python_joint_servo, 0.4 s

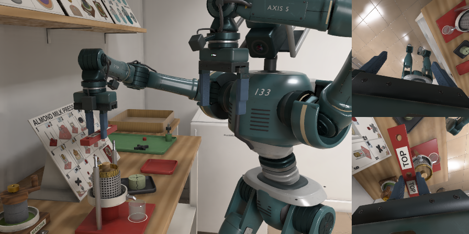R joints 104 27 -87 71 -80 103 3, 544 -158 242, -1 1 -100, -68 73 1, 28. L joints 150 39 -117 100 135 -97 53, 376 182 362, 0 0 -100, 0 -100 0, 110. Torso joints 411. Base. Camera 843 736 491, -52 -83 -21, -85 53 0
right.servo_j([1.821, 0.474, -1.515, 1.239, -1.399, 1.801, 0.047])
right.gripper.move(0.028)
left.servo_j([2.609, 0.678, -2.048, 1.751, 2.359, -1.694, 0.927])
left.gripper.move(0.110)
torso.move(0.411)
base.move(0.000, 0.000, 0.000)

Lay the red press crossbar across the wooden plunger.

right.servo_j([1.814, 0.273, -1.519, 0.971, -1.432, 1.788, -0.147])
right.gripper.move(0.020)
left.servo_j([2.610, 0.679, -2.047, 1.753, 2.360, -1.693, 0.928])
